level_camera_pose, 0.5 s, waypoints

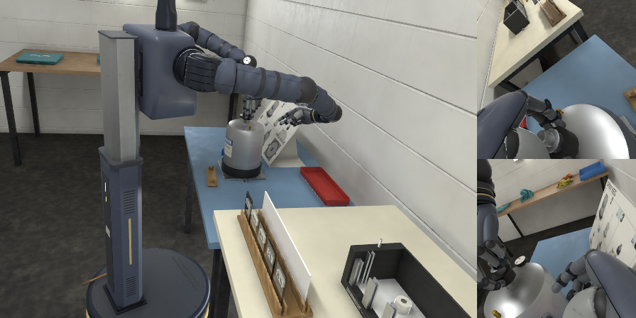R 238 509 1529, -86 51 -3, -4 0 100, 16, tips 15 25 124, 16 68 126, 6 44 74, -10 40 66, -21 39 60. L 89 507 1573, 0 100 1, -27 -1 96, 34, tips 15 -22 125, 25 -70 125, 6 -71 125, -10 -42 56, -22 -42 51. Base. Camera 1502, 4 42 91, 99 -10 0
R559627632414551497496500600016t500500500i500500500m500500500r500500500l500500500 L522627643500600501473499596034t500500500i500500500m500500500r500500500l500500500 B500500500

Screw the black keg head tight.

R560627632414550497496500600015i500499500l500500499 L523627644500600500570500572019t500477494i497513497m500511497l501500500
